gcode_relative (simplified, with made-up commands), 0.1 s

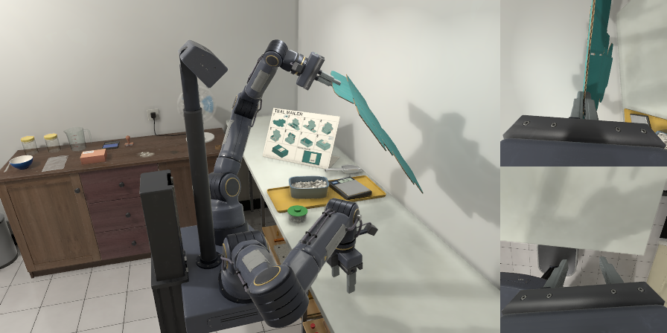R 312 -300 191, 9 2 -100, 17 -99 0, 60. L 456 111 635, 83 -33 -46, -42 17 -89, 2. Base. Camera -96 -1046 935, 19 88 -43, 97 -23 -4

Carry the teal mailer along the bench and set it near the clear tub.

T2 G91 G1 X3.3 Y-9.7 Z-15.3 A0.0 B0.2 C1.3 S0.3
